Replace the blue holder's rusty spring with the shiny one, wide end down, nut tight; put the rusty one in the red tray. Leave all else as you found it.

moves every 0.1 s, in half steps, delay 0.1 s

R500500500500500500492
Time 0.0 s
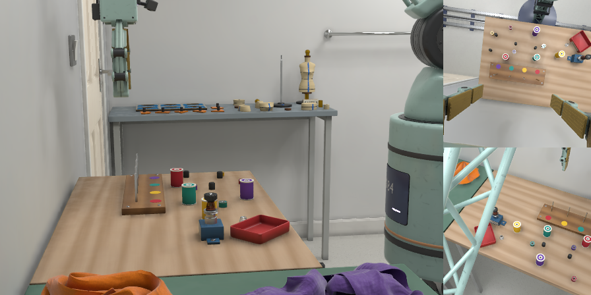C511 R445536603500600500512500401176e534373595

R505502491
R514506480500502500483
R528512459500510500500
R542520439500518500490
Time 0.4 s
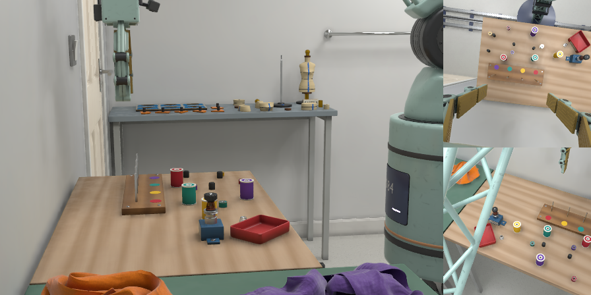C511 R448537600500600500511500401159e534373594

R553524426500526500500
R556524422500532500492
R556522420498534500500
R556524418498534498492
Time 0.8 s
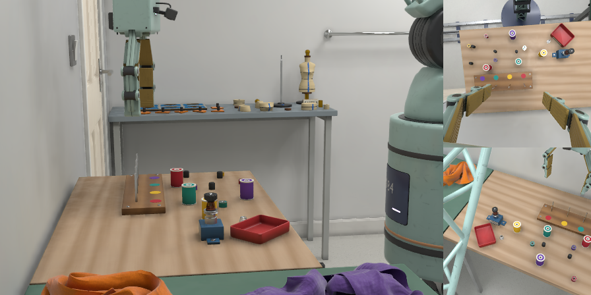C511 R459542584499600501489501401142e538370586

R556524420498534498500
R556524420498534498492
R556524420496534498500
R554526420496534498491
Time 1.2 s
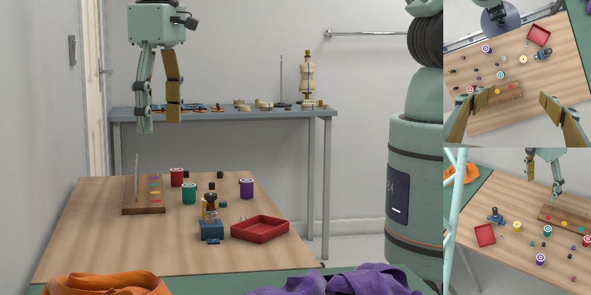C511 R472548566499600502463501407126e541368576

R556526420496536498500
R558524418498536498491
R554524420498532498500
R551524424496526496492
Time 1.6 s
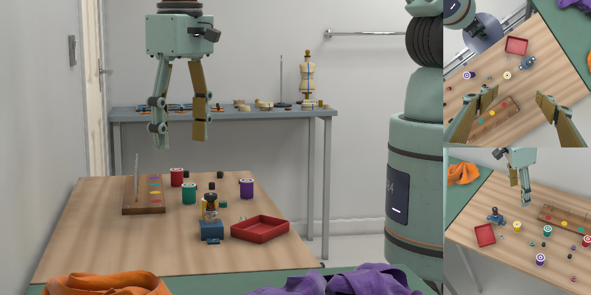C511 R484553548499600502439501421108e544368565

R544520439496518496500
R530514457496510498500
R518508476
hold
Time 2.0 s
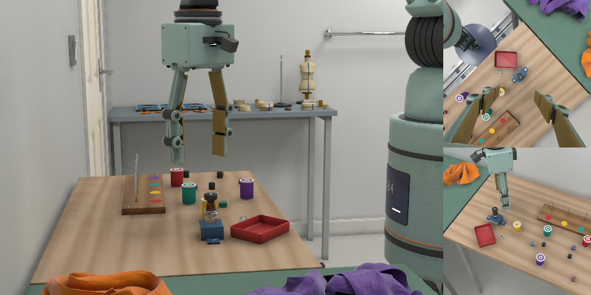C511 R493557536499600502430500429100e546369555

hold
hold
hold
R505510489500506500460
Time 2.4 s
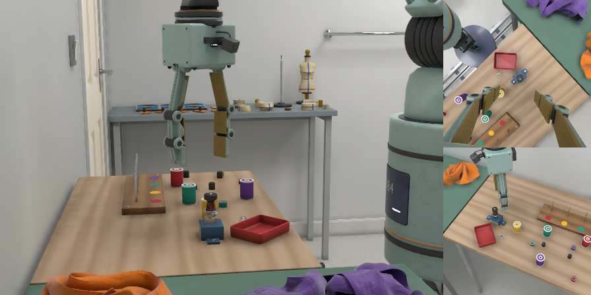C511 R493558536500600500430500429100e545369555

R514522480500512500460
R521538470500522500460
R523548469500528500460
R516550478498520500466
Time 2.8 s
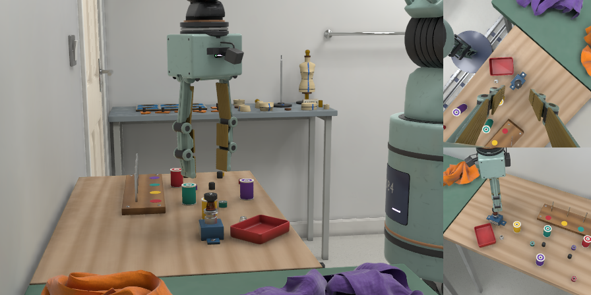C511 R496564531500600501421500438064e543371551

R509544491498508500500
R502534500
R500524500
R500510500
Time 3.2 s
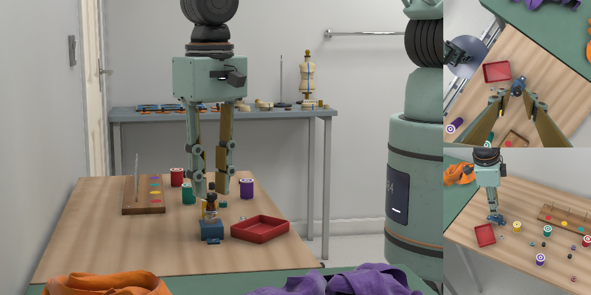C511 R498573529500600500417500444038e537377546

hold
R500500500
R500500500500502500479
R500500500
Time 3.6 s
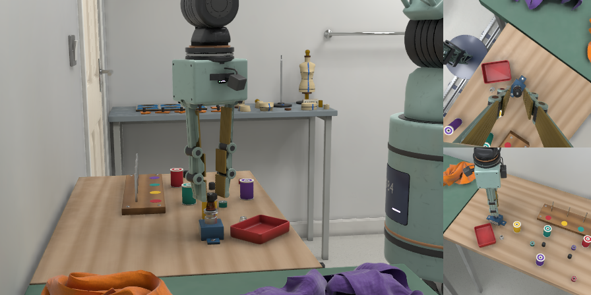C511 R498574529500600500417500444038e536378546

hold
hold
hold
hold
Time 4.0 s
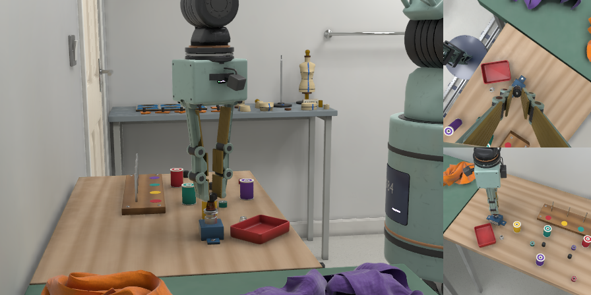C511 R498574529499600500417500444024e536378546

hold
R500500502500500498490
hold
hold
hold
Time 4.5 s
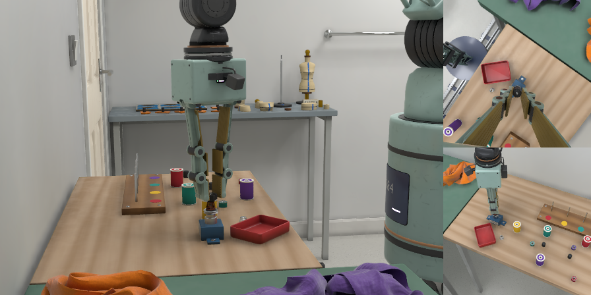C511 R498574529500600499417500444024e535378546

hold
R500500500500466500500
R500500502502432500500
R500500502500420500500
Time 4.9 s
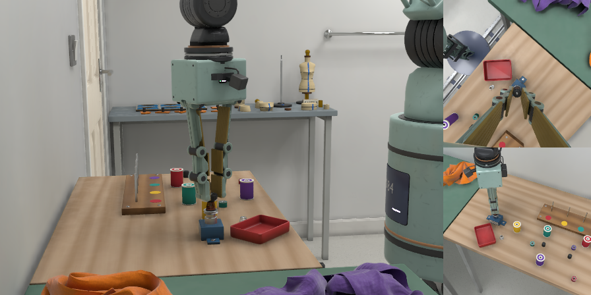C511 R498574529500600500428500431024e535378546

R500500502500422500500
R500500500502422500500
R500502500500422502506
R500502500500422500500
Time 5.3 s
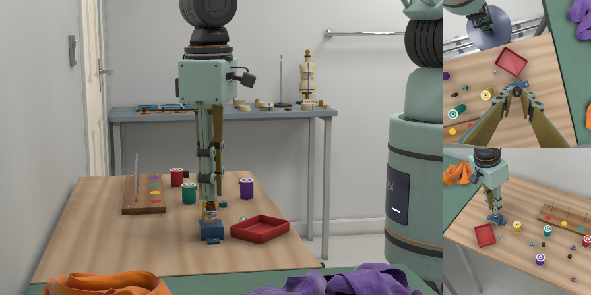C511 R498574529500600500481500402024e535378546

R500502500502422500500
R500502500500422500500
R500502500500422500500
R500502500500422500500
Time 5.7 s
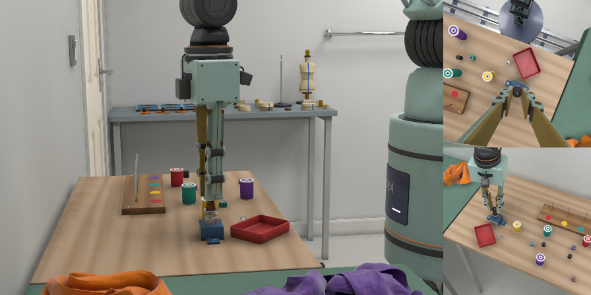C511 R498574529500600500540500408024e535378546

R500502500500422500500
R500502500500422500500
R500502500500424500500
R500502500500424500500
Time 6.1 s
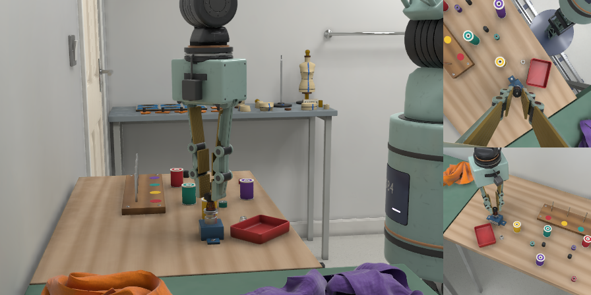C511 R498573529500600500585500447024e535378546

R500502500500422500500
R500502500500422500500
R500502500500422500500
R500502500500422500500
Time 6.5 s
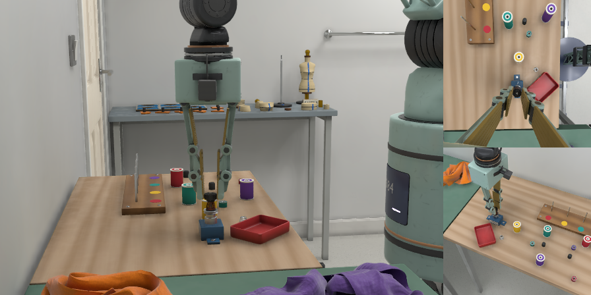C511 R498573529500600500600500504024e535378546

R500502500500424500500
R502502500500424500500
R502502500500422500500
R502504500500422500500
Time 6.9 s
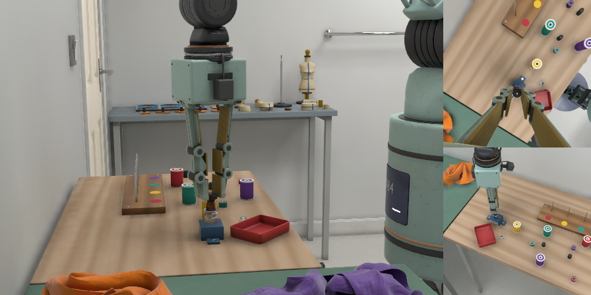C511 R498573529500600500580500560024e535378546

R502504500500424500500
R502504500500422500500
R502504500500422500500
R502504500500424498500
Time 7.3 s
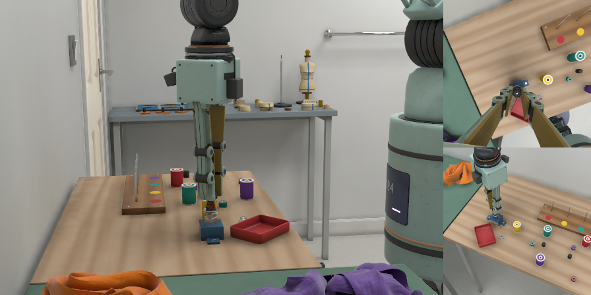C511 R498573529500600500531500595024e536378546

R502504500500434500500
R502504500500450500510
R502504500500474500500
R500504500500498498500
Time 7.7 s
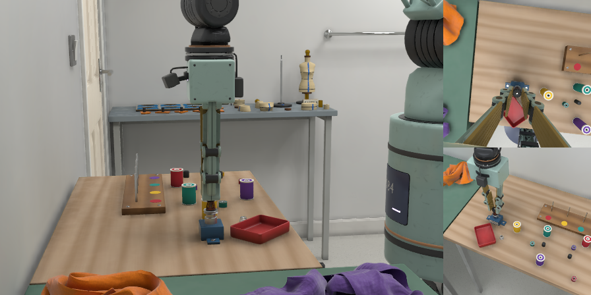C511 R498573529499600500487500599024e536378546

R500504500500530498500
R500500500500560500500
R500498500500574500500
R500500500500578500500
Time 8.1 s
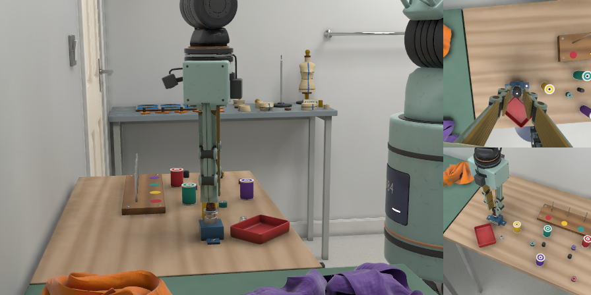C511 R498574529500600500516500599035e535378546

R500500500500578500500
R500500500500578500500
R500500500500578500500
R500500500500578500500
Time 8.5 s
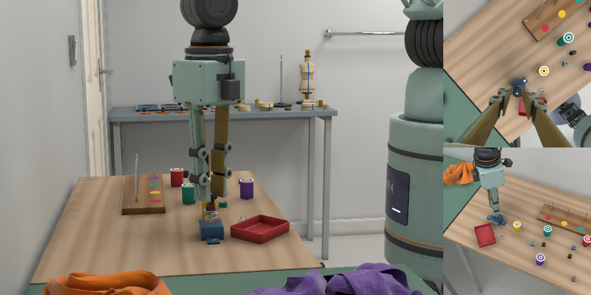C511 R498574529500600500570500572035e535378546

R500500500500578500500
R500500500500578500500
R500500500500578500500
R500500500500576500500
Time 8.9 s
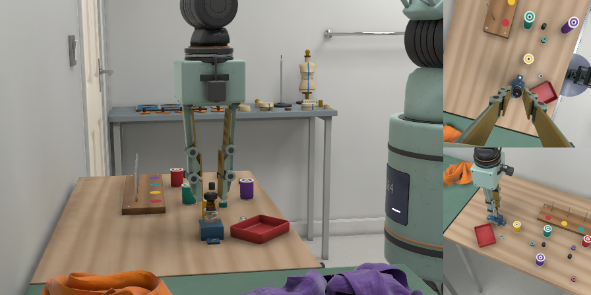C511 R498574529500600500598500519035e535378546

R500500500500576500500
R500500500500578498500
R500500500500578500500
R500502500500578500500
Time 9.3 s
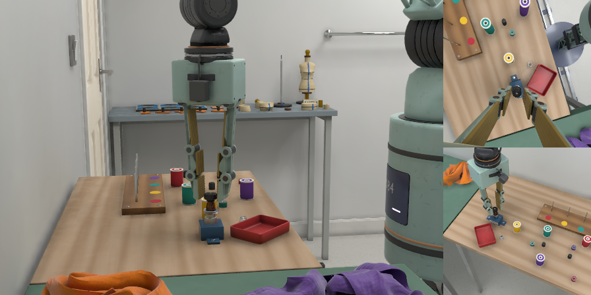C511 R498574529500600500592500460035e535378546

R502500500500578500500
R500500500500576500500
R500500500500576500500
R498500500500578500500
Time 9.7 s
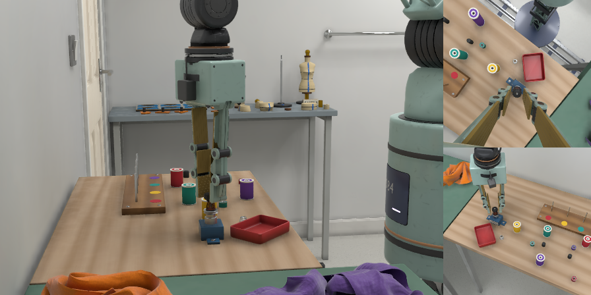C511 R498574529500600500553500415035e535378546

R500500500500578500500
R500500500500578500500
R500500500500576500500
R500500500500576500500
